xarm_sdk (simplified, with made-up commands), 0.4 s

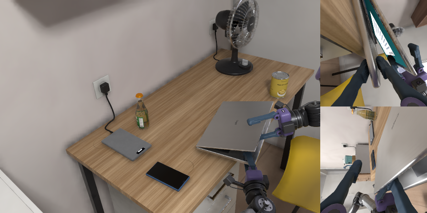R 438 -403 87, 69 69 -23, -25 -7 -96, 52. L 420 -343 6, 64 -76 3, -3 2 100, 12. Camera 80 354 743, 61 -56 -56, -71 -69 -8
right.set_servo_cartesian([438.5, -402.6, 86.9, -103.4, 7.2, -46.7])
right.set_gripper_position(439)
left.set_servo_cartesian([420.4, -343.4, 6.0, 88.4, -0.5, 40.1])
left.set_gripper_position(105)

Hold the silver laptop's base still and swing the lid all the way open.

right.set_servo_cartesian([451.4, -399.1, 119.6, -107.3, 9.5, -47.3])
right.set_gripper_position(423)
left.set_servo_cartesian([419.6, -342.8, -4.7, 89.8, -0.1, 39.9])
left.set_gripper_position(3)
